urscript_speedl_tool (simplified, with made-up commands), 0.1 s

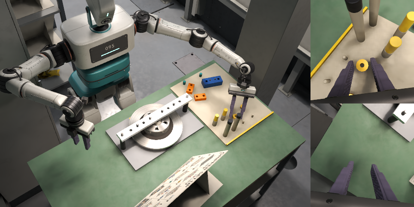R -266 1201 706, 0 100 0, 90 0 -44, 44. L 470 1387 1001, -9 87 -49, -98 0 18, 42. Base. Camera 1414, 3 79 61, 100 -3 0

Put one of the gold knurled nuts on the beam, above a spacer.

right: speedl(in_tool([0.000, 0.000, 0.000, 0.00, 0.00, 0.00]), a=5)
right: rq_move(168)
left: speedl(in_tool([0.000, 0.000, 0.000, 0.00, 0.00, 0.00]), a=5)
left: rq_move(252)
set_base([0.000, 0.000, 0.00])
